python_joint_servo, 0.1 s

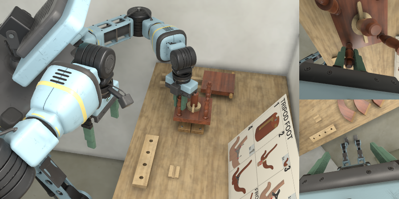R joints 146 21 -83 107 -58 98 -90, 363 -39 359, 0 0 -100, 0 -100 0, 110. L joints 106 74 -80 116 88 -91 115, 430 381 127, 0 0 -100, 96 -30 0, 21. Torso joints 413. Base. Camera 745 -603 1018, -31 70 -64, 91 40 0
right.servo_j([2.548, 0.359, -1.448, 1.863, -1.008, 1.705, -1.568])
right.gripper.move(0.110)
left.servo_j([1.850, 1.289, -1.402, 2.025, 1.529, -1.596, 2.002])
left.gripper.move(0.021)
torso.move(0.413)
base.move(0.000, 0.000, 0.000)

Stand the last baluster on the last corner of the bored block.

left.servo_j([1.848, 1.294, -1.400, 2.026, 1.533, -1.588, 1.998])
left.gripper.move(0.046)
